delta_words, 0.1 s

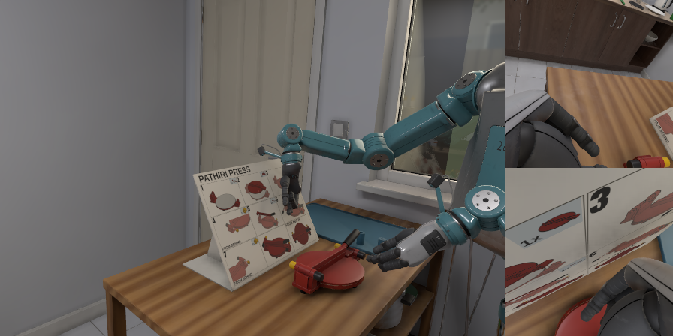R 115 310 938, -15 53 -84, 37 81 45, 13, tips 15 27 124, 16 67 125, 6 43 74. L 272 312 658, -49 54 69, 62 -34 71, 5, tips 15 -33 124, 16 -62 126, 6 -44 74. Base. Camera 466, 1 21 98, 100 -4 0

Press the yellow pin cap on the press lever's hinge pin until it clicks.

done
